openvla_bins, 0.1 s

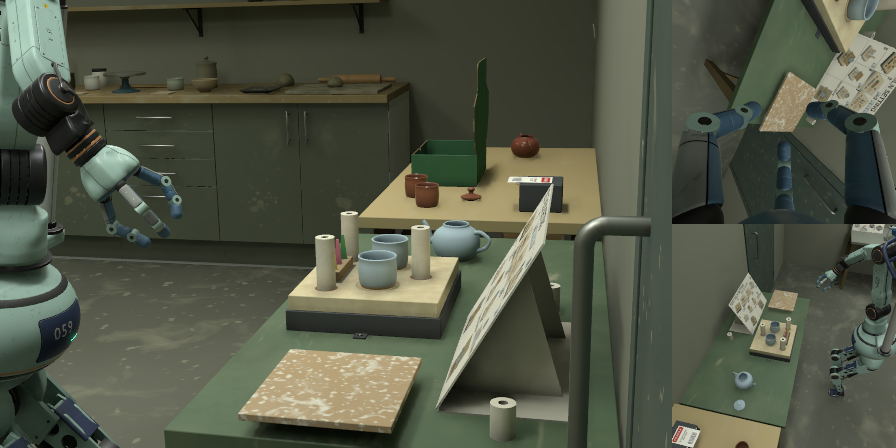R -277 5 1457, 64 73 24, 76 -54 -37, 59, tips 0 -38 146, 32 19 146, -33 19 146. Base. Camera 1362, -3 -97 -24

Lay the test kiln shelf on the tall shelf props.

145 136 119 121 133 115 106 128 128 128 128 128 128 128 128 128 128 128 128
